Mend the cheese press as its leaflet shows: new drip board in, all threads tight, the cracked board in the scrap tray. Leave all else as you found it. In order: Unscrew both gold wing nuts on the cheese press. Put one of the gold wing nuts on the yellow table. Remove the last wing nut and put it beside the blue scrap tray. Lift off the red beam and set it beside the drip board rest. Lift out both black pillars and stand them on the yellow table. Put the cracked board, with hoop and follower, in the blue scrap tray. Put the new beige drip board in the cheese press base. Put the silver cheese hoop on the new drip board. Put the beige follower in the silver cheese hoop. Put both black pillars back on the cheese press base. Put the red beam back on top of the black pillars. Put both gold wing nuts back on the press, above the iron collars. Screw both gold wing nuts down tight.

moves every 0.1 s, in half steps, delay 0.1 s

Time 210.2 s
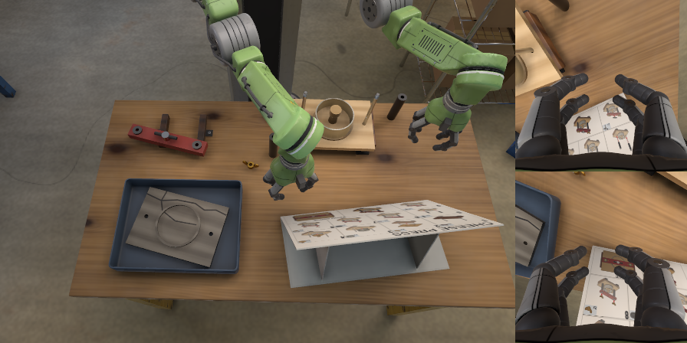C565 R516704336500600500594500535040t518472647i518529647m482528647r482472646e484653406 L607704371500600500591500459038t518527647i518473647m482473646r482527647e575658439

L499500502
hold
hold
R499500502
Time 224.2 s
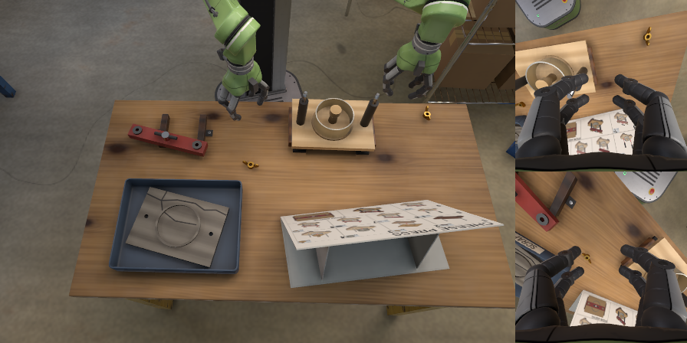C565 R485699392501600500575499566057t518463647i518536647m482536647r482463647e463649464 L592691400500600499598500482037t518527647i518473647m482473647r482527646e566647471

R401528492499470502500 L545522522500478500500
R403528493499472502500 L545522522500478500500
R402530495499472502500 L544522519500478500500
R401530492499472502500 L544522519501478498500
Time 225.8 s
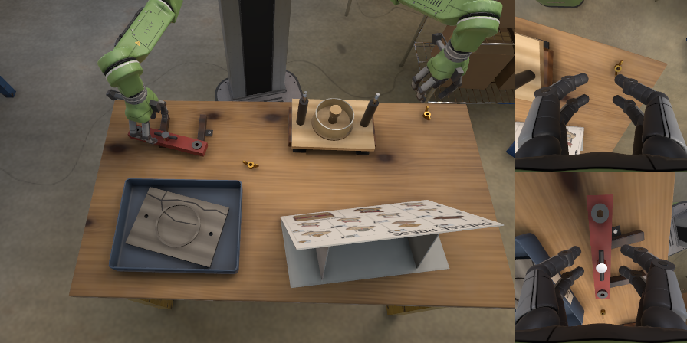C565 R421718387500600500527500596057t518463647i518536647m482536647r482463647e444652461 L618708410500600500597500523037t518527647i518473647m482473647r482527646e576655475

R499498502
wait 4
L501500503
R502500501
hold
hold
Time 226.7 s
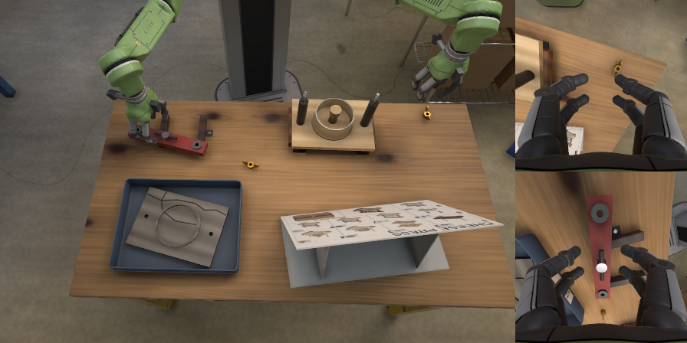C565 R421719387500600500527500596057t518463647i518536647m482536647r482463647e444652461 L618708410500600500597500523037t518527647i518473647m482473647r482527646e576655475

hold
R501514503
R501532503499498502500
R502548501
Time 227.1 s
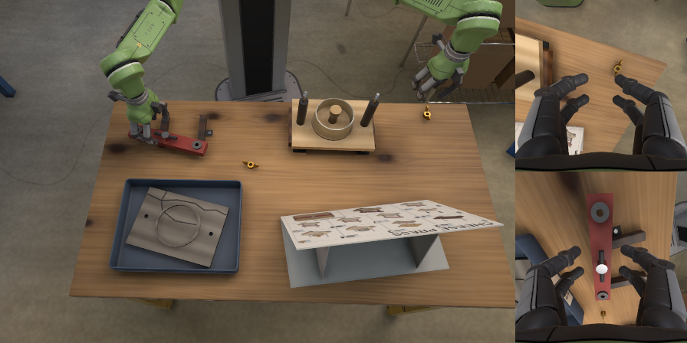C565 R421722387500600500527500596057t518463647i518536647m482536647r482463647e444654461 L618708410500600500597500523037t518527647i518473647m482473647r482527646e576655475

R502552501
R501544503
R499528502
R498514504
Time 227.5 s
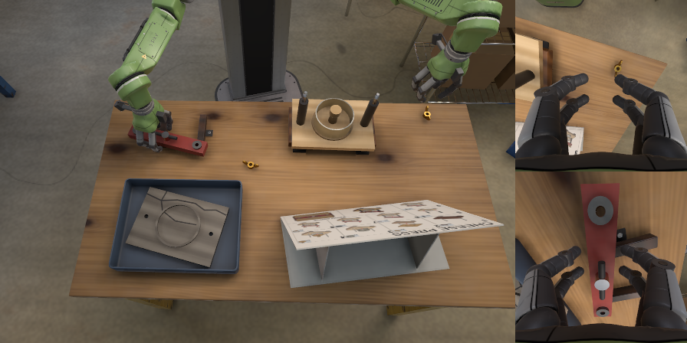C565 R422731387500600500526500596057t518463647i518536647m482536647r482463647e444657460 L618708410500600500597500523037t518527647i518473647m482473647r482527646e576655475

hold
hold
hold
Rt500505500i500495500m500495500r500505500
hold
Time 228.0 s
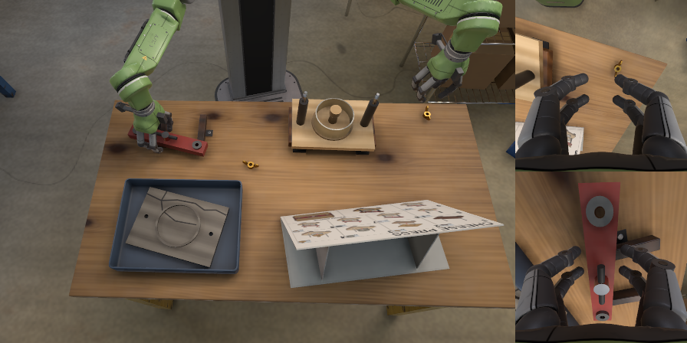C565 R422732387499600500526500596057t518464647i518536647m482536647r482464647e444657460 L618708410500600500597500523037t518527647i518473647m482473647r482527646e576655475

Rt500505500i500495500m500495500r500505500
Rt500505500i500494500m500495500r500505500
Rt500505500i500494500m500494500r500506500
Rt500505500i500494500m500494500
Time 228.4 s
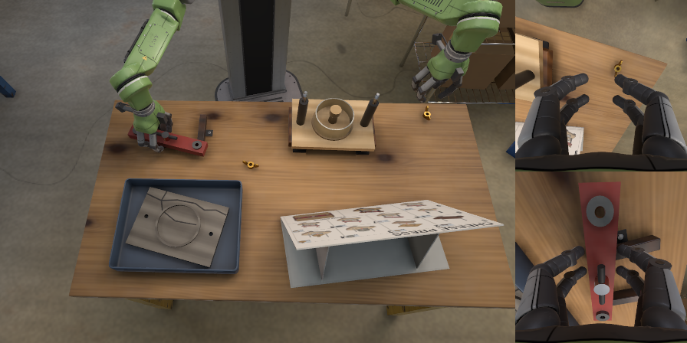C565 R422732387499600500526500596044t518470647i518530647m482530647r482469647e444657460 L618708410500600500597500523037t518527647i518473647m482473647r482527646e576655475

Rt500505500i500494500m500494500r500506500
Rt500505500i500499500m500494500r500506500
Rt500506498i500490497m500490497r500509497
Rt500520492i500470488m500470488r500529488
Rt500532484i500454474m500454474r500544475
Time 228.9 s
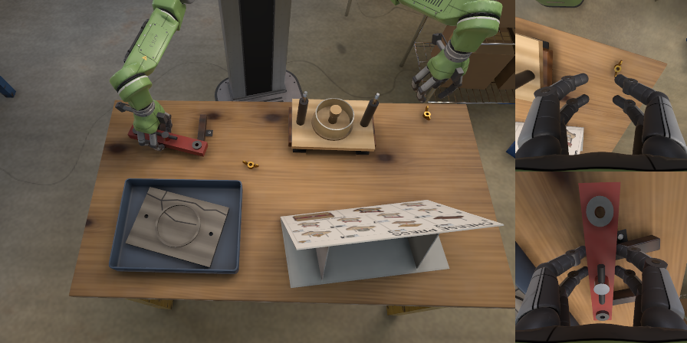C565 R422732387499600500526500596036t518474647i518526647m482526647r482474647e444657460 L618708410500600500597500523037t518527647i518473647m482473647r482527646e576655475

Rt500536481i500450469m500450469r500549470
R499490502t500535482i500451470m500451470r500548471
R499478502
R508468501
